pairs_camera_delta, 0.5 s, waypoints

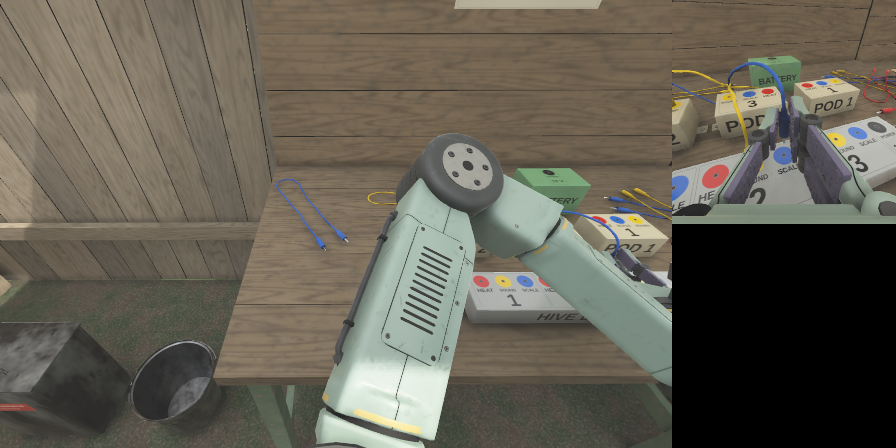R 494 68 522, 33 -46 82, 94 22 -26, 11. Base. Head 0 40. Camera 502, 0 -77 -64

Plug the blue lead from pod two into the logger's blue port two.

position x=+0 y=+17 z=+16 rotation rx=+0.5 ry=+0.3 rz=-0.4 grip=-11 | base forward=+0 left=+0 turn_left=+0.0
